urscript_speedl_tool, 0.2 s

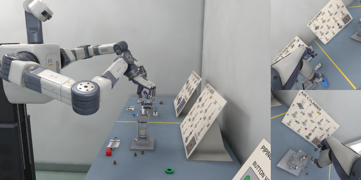R 52 294 1120, 0 100 0, 100 0 -9, 12, tips 15 27 124, 15 66 126, 7 43 74, -10 40 66, -21 39 59. L 5 244 1522, 0 100 0, -97 0 26, 72, tips 15 -4 124, 23 -90 126, 6 -90 125, -10 -40 66, -21 -39 59. Base. Camera 517, 0 20 98, 100 1 0

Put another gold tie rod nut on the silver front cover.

speedl(in_tool([-0.048, -0.023, 0.070, 0.00, 0.00, 0.08]), a=5) # right
rq_move(218) # right
set_thumb([0.000, 0.000, 0.000]) # right
set_index([0.000, 0.000, 0.000]) # right
set_middle([0.000, 0.000, 0.000]) # right
set_ring([0.000, 0.000, 0.000]) # right
set_little([0.000, 0.000, 0.000]) # right
speedl(in_tool([0.000, 0.000, 0.000, 0.00, 0.00, 0.00]), a=5) # left
rq_move(65) # left
set_thumb([0.000, 0.000, 0.000]) # left
set_index([0.000, 0.000, 0.000]) # left
set_middle([0.000, 0.000, 0.000]) # left
set_ring([0.000, 0.000, 0.000]) # left
set_little([0.000, 0.000, 0.000]) # left
set_base([0.000, 0.000, 0.00])
